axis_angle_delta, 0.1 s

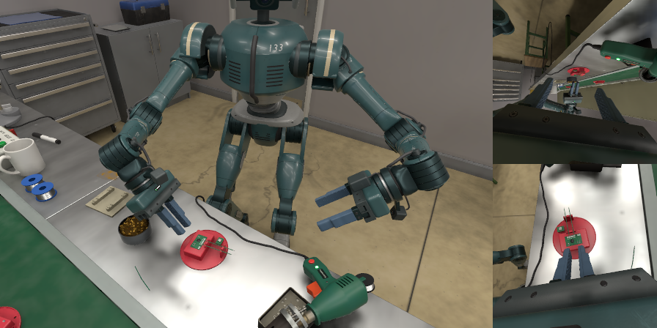R 605 -49 812, 8 59 -80, 99 -13 0, 14. L 534 253 866, 19 -80 -56, 97 8 21, 80. Base. Camera 989 207 1310, -78 -21 -59, -26 97 0

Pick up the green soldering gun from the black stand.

right position: 0.0 0.0 0.0; rotation: 0.95 0.23 0.18 0.1
left position: 1.8 -4.1 -0.5; rotation: 0.82 -0.15 -0.55 12.6
base: 0.0 0.0 0.0
